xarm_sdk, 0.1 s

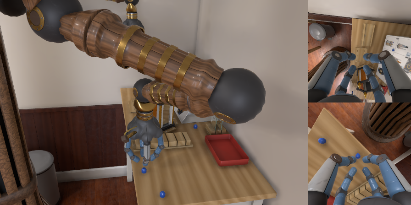R 350 -236 61, 0 0 -100, 46 89 0, 34, tips 0 -27 179, 27 -1 179, 0 27 179, -27 0 179. L 677 346 301, 0 -1 -100, 92 40 0, 39, tips 0 29 179, 29 0 179, 0 -29 179, -29 0 178. Camera -123 -893 694, 55 71 -44, 80 -60 3
right.set_servo_cartesian([350.4, -236.5, 61.4, 179.8, 0.1, 152.8])
right.set_gripper_position(148)
right.move_thumb(0.0, -27.0, 178.6)
right.move_index(26.6, -0.6, 178.5)
right.move_middle(0.0, 26.6, 179.2)
right.move_ring(-26.9, -0.1, 178.8)
left.set_servo_cartesian([677.1, 345.7, 301.1, 179.9, 0.4, 113.6])
left.set_gripper_position(171)
left.move_thumb(0.0, 29.4, 178.6)
left.move_index(29.4, -0.5, 178.6)
left.move_middle(0.0, -29.5, 178.6)
left.move_ring(-29.2, 0.4, 178.5)

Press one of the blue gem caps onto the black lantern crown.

right.set_servo_cartesian([343.3, -246.1, 48.9, 180.1, 0.0, 152.8])
right.move_index(26.7, -0.5, 178.5)
right.move_middle(-0.1, 26.5, 179.3)
right.move_ring(-26.4, -0.2, 178.8)
left.set_servo_cartesian([677.3, 345.7, 300.9, 179.9, 0.4, 113.5])
left.set_gripper_position(170)
left.move_thumb(0.0, 29.5, 178.1)
left.move_index(29.7, -0.5, 178.2)
left.move_middle(-0.6, -29.2, 178.3)
left.move_ring(-29.9, 0.3, 178.2)
